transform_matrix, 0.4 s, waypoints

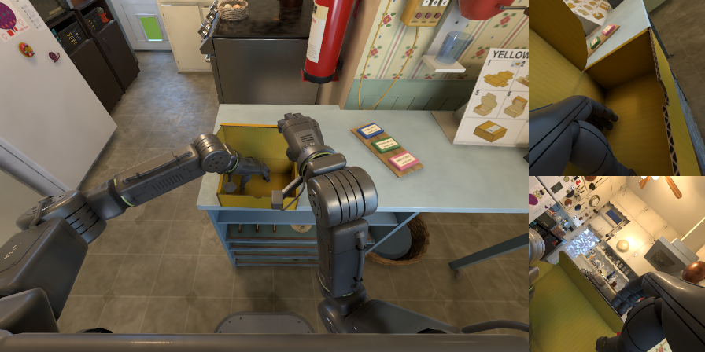R 472 -45 1034, 64 9 -76, 73 25 64, 39, tips 13 13 104, 18 65 105, 4 65 105, -11 66 102, -23 67 91. L 512 32 817, 0 0 -100, -48 88 0, 72, tips 12 2 105, 18 -84 105, 3 -80 106, -10 -86 102, -23 -84 88. Base. Head 0 52. Camera 148 2 1343, 60 0 -80, 0 -100 0
right matrix: -0.246 0.728 0.639 0.472 0.965 0.245 0.092 -0.045 -0.090 0.640 -0.763 1.034; gripper: 0.039; thumb: 0.013 0.013 0.104; index: 0.018 0.065 0.105; middle: 0.004 0.065 0.105; ring: -0.011 0.066 0.102; little: -0.023 0.067 0.091
left matrix: -0.877 -0.480 -0.002 0.512 -0.480 0.877 -0.002 0.032 0.003 -0.001 -1.000 0.817; gripper: 0.072; thumb: 0.012 0.002 0.105; index: 0.018 -0.084 0.105; middle: 0.003 -0.080 0.106; ring: -0.010 -0.086 0.102; little: -0.023 -0.084 0.088
base: 0.000 0.000 0.000
head: 0.002 0.909

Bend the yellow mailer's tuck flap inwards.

right matrix: -0.244 0.724 0.645 0.492 0.965 0.244 0.090 -0.095 -0.092 0.645 -0.759 1.034; gripper: 0.049; thumb: 0.013 0.008 0.104; index: 0.018 0.070 0.105; middle: 0.004 0.070 0.105; ring: -0.011 0.071 0.102; little: -0.023 0.070 0.091
left matrix: -0.877 -0.480 -0.002 0.572 -0.480 0.877 0.001 0.032 0.001 0.002 -1.000 0.817; gripper: 0.078; thumb: 0.013 0.005 0.105; index: 0.018 -0.084 0.106; middle: 0.004 -0.084 0.105; little: -0.023 -0.085 0.088
base: 0.000 0.000 0.001
head: -0.012 0.905
